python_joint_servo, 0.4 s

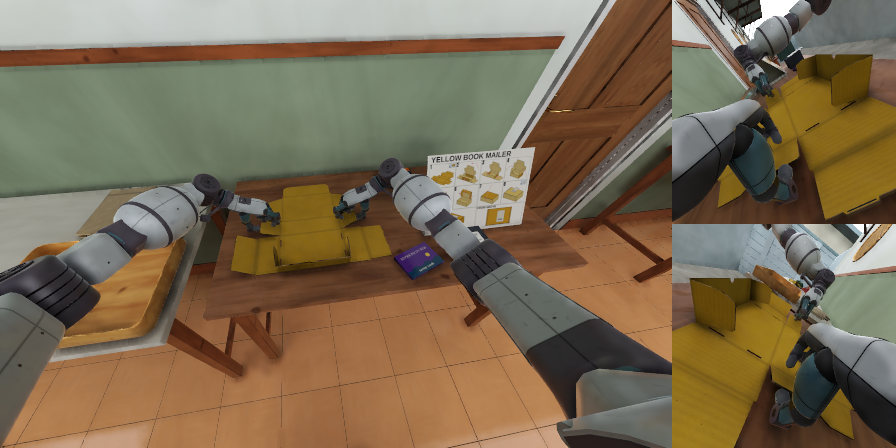R joints 68 24 -35 56 90 -82 -82, 811 -156 804, 0 23 -97, 0 97 23, 26, tips 24 26 133, 25 90 135, 9 54 93. L joints 81 34 -71 57 120 -65 -86, 809 168 805, 0 -23 -97, -1 97 -23, 26, tips 24 -26 133, 25 -90 136, 9 -54 93. Torso joints 494. Base. Head -9 47. Camera 185 -11 1460, 67 -10 -73, -15 -99 0
right.servo_j([1.180, 0.420, -0.610, 0.979, 1.567, -1.424, -1.430])
right.gripper.move(0.026)
right.move_thumb(0.024, 0.026, 0.133)
right.move_index(0.025, 0.090, 0.135)
right.move_middle(0.009, 0.054, 0.093)
left.servo_j([1.414, 0.602, -1.246, 1.001, 2.102, -1.139, -1.493])
left.gripper.move(0.026)
left.move_thumb(0.024, -0.026, 0.133)
left.move_index(0.025, -0.090, 0.136)
left.move_middle(0.009, -0.054, 0.093)
torso.move(0.494)
base.move(0.000, 0.000, 0.000)
head.move(-0.150, 0.822)

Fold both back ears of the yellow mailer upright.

right.servo_j([1.188, 0.418, -0.610, 1.028, 1.559, -1.426, -1.374])
right.move_index(0.025, 0.090, 0.136)
right.move_middle(0.009, 0.054, 0.092)
left.servo_j([1.433, 0.608, -1.249, 1.050, 2.089, -1.127, -1.439])
left.move_thumb(0.024, -0.027, 0.133)
left.move_index(0.024, -0.090, 0.135)
